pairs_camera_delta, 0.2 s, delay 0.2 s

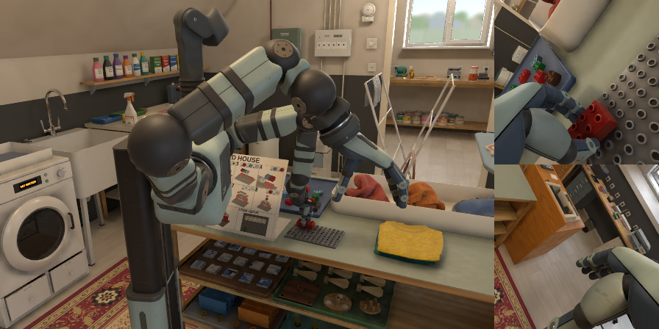R 201 55 648, 2 95 31, 99 2 -12, 81, tips 13 -10 103, 18 89 104, 3 90 105, -11 90 102. L 223 218 1469, 0 95 32, -45 29 -84, 26, tips 12 -19 104, 19 -57 106, 5 -58 105, -8 -36 47. Base. Camera 701, -2 -95 -31

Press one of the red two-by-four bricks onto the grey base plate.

R: position x=+0 y=+0 z=+0 rotation rx=-0.1 ry=+0.0 rz=+0.1 | L: position x=-1 y=+13 z=+3 rotation rx=-0.1 ry=-0.1 rz=+0.1 grip=-15 thumb thumb_x=+5 thumb_y=-32 thumb_z=-12 index index_x=-2 index_y=+17 index_z=-5 middle middle_x=-1 middle_y=+15 middle_z=-6 ring ring_x=+0 ring_y=+0 ring_z=+0 | base forward=+0 left=+0 turn_left=+0.0
